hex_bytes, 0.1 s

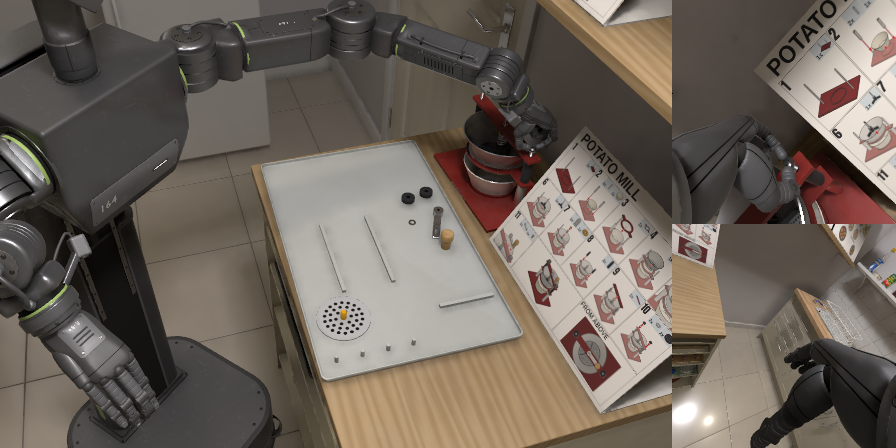R -254 693 430, 0 100 0, 84 0 -54, 81, tips 13 -10 103, 18 89 104, 3 90 105, -11 90 102, -24 88 86. L 394 831 1052, 0 100 0, -99 0 -16, 5, tips 14 -26 91, 15 -49 92, 5 -38 53, -8 -35 48, -18 -34 44. Base. Camera 1012, 0 70 71, 100 0 0

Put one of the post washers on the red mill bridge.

8008008008008008000008008008008008008008008008008008008008008008008007FC804800800800FFF800800800800800800800800800800800800800800800800800800
